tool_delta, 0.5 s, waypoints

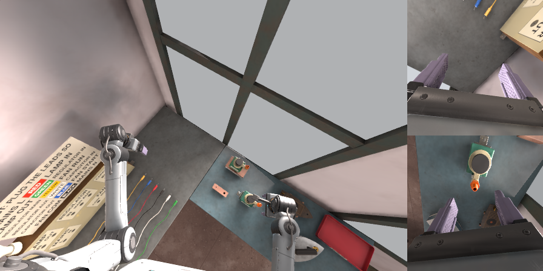R 304 901 -19, 0 100 0, 18 0 98, 70. L -331 783 227, 0 100 0, -99 0 16, 94. Base. Camera 1097, 0 93 36, 100 0 0

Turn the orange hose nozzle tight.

done
